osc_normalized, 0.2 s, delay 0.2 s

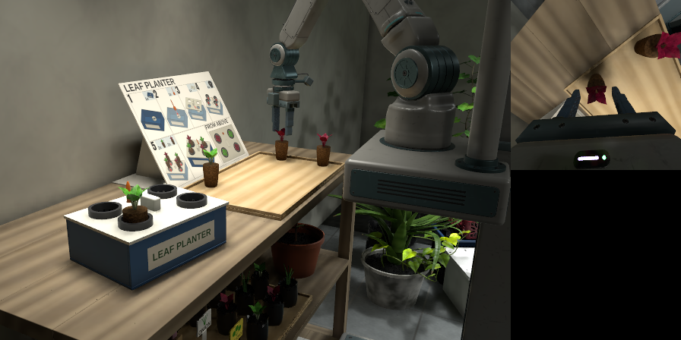R 481 -223 103, 0 0 -100, -83 56 0, 59. Base. Camera -67 1150 404, 40 -87 -28, -91 -42 1

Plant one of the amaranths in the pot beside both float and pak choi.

[-0.002, 0.006, -0.060, 0.002, 0.003, -0.012, 0.03, 0.000, 0.000, 0.000]
